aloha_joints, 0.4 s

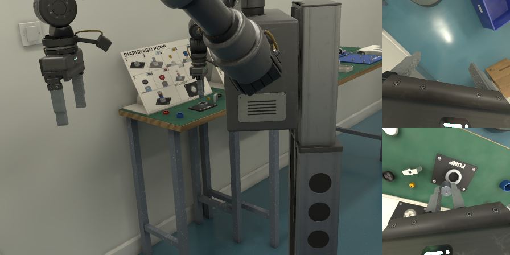R joints 17 112 -54 103 -51 13 105, 239 -690 68, 0 0 -100, 19 98 0, 23. L joints 149 41 -135 112 -75 38 148, 453 358 315, 0 0 -100, 0 100 0, 110. Torso joints 681. Base. Camera 134 1213 563, 8 -94 -33, -100 -6 -7
[2.605, 0.713, -2.358, 1.947, -1.305, 0.665, 2.590, 1.00, 0.293, 1.957, -0.936, 1.795, -0.895, 0.230, 1.836, 0.21, 0.681, 0.000, 0.000, 0.000]

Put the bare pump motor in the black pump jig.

[2.605, 0.713, -2.358, 1.947, -1.305, 0.665, 2.590, 1.00, 0.319, 1.975, -0.962, 1.886, -0.882, 0.191, 1.892, 0.00, 0.681, 0.000, 0.000, 0.000]
